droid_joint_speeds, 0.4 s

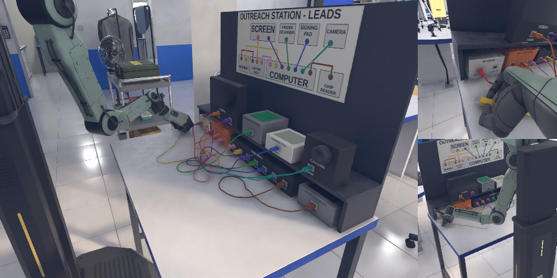R joints -47 11 84 -38 -71 101, 565 352 13, 29 35 -89, 77 -64 0, 2, tips 22 40 128, 24 70 131, 8 51 86, -14 49 76. Torso joints 691. Camera 172 -937 566, 35 84 -42, 92 -39 -1

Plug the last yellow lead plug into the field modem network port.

[-0.08, 0.10, 0.04, -0.17, -0.50, 0.40, 1.00, 0.000, -0.004, 0.003, -0.001, 0.004, 0.004, 0.000, 0.000, -0.014, 0.000, 0.003, -0.012, 0.000]
